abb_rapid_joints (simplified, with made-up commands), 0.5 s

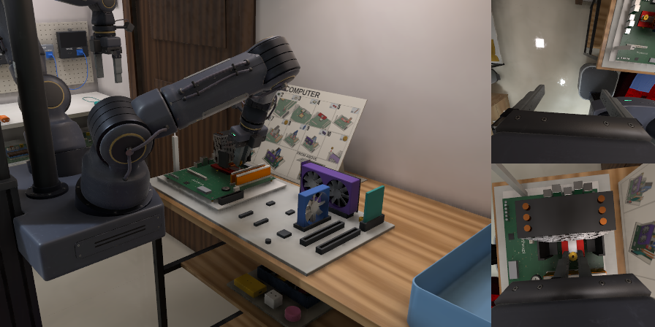R joints 15 63 41 85 -47 49 -47, 531 -20 843, 0 37 -93, 100 -2 -1, 15. L joints -4 -8 -15 110 -23 76 -5, 315 348 1073, 0 0 -100, 0 -100 0, 110. Torso joints 511. Base. Camera -344 -1014 1315, 63 70 -34, 74 -67 0
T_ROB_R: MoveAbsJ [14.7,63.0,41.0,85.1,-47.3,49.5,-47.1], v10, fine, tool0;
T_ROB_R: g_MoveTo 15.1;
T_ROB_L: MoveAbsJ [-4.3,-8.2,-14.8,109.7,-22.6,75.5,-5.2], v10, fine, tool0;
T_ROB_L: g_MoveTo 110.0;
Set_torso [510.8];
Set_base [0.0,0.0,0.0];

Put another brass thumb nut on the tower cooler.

T_ROB_R: MoveAbsJ [15.5,63.3,42.0,85.4,-48.5,49.8,-46.5], v10, fine, tool0;
T_ROB_R: g_MoveTo 0.0;
T_ROB_L: MoveAbsJ [-4.3,-8.2,-14.9,109.8,-22.6,75.4,-5.3], v10, fine, tool0;
Set_base [-0.1,0.2,0.0];
